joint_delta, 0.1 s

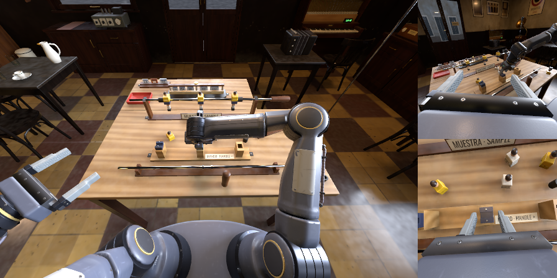R joints 0 58 57 99 90 -74 88, 497 42 117, 47 1 -88, 1 -100 0, 48. L joints 35 -27 -38 127 56 89 49, 248 339 332, 85 -52 -12, -53 -84 -14, 110. Torso joints 485. Base. Head 0 50. Camera 49 1 675, 64 0 -77, 0 -100 0

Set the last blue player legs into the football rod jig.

R535456544488543477440500 L500500499501500500499500 B500500500
